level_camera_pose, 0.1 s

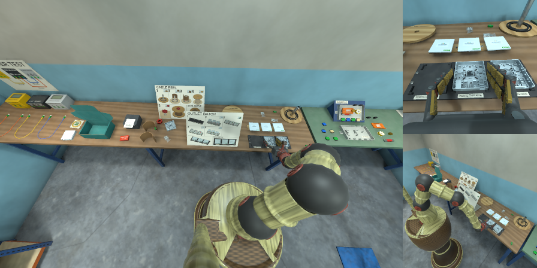R 573 994 507, 3 54 84, 100 0 -4, 92. Base. Camera 1881, 0 87 50, 100 0 0
R643749377503554584600500496092 B500500500

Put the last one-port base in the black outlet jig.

R643748377503554584600500496100
